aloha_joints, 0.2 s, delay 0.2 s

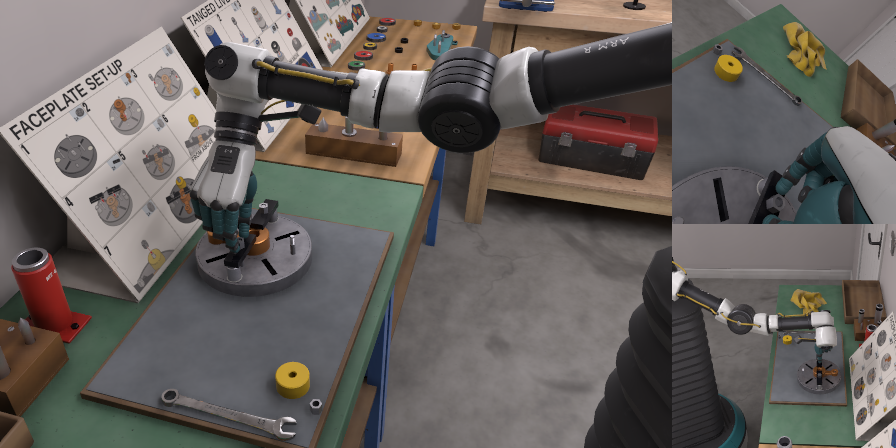R joints 51 35 40 59 -95 -87, 522 -465 90, 0 0 -100, 44 90 0, 10, tips 15 29 124, 15 65 125, 6 44 74, -10 40 66, -21 39 60. Torso joints 428. Base. Camera 520 268 633, -15 -80 -58, -98 19 0
[0.888, 0.613, 0.698, 1.024, -1.655, -1.517, 0.11, 0.015, 0.029, 0.124, 0.015, 0.065, 0.125, 0.006, 0.044, 0.074, -0.010, 0.040, 0.066, -0.021, 0.039, 0.060, 0.428, 0.000, 0.000, 0.000]

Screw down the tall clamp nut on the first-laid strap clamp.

[0.876, 0.617, 0.718, 1.033, -1.659, -1.507, 0.11, 0.015, 0.029, 0.124, 0.015, 0.065, 0.125, 0.006, 0.044, 0.074, -0.010, 0.041, 0.066, -0.021, 0.039, 0.060, 0.428, 0.000, 0.000, 0.000]
